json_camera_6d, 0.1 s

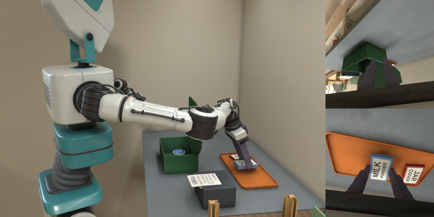R 344 221 1127, 38 88 28, -15 -24 96, 53. L -54 65 1368, 65 73 -20, 51 -23 83, 20. Base. Camera 542, -2 -97 -25
{"right": {"position": [0.344, 0.221, 1.127], "rotation": [-0.912, 0.409, -0.035, -0.145, -0.241, 0.960], "gripper": 0.053}, "left": {"position": [-0.054, 0.065, 1.368], "rotation": [-0.564, 0.644, 0.517, 0.505, -0.226, 0.833], "gripper": 0.020}, "base": [0.000, 0.000, 0.000]}

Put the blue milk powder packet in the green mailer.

{"right": {"position": [0.332, 0.199, 1.099], "rotation": [-0.925, 0.375, -0.060, -0.162, -0.249, 0.955], "gripper": 0.052}, "left": {"position": [-0.054, 0.065, 1.368], "rotation": [-0.563, 0.645, 0.517, 0.505, -0.227, 0.833], "gripper": 0.020}, "base": [0.000, 0.000, 0.000]}
